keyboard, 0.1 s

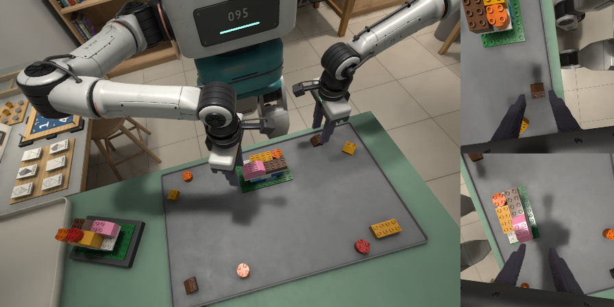R -67 559 289, 0 100 1, -21 1 -98, 47. L 186 629 444, 1 100 0, -21 0 98, 47. Base. Camera 1470, -13 84 52, 99 15 0

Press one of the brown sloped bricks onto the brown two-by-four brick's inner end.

R> a8 s9 e7 L> f1
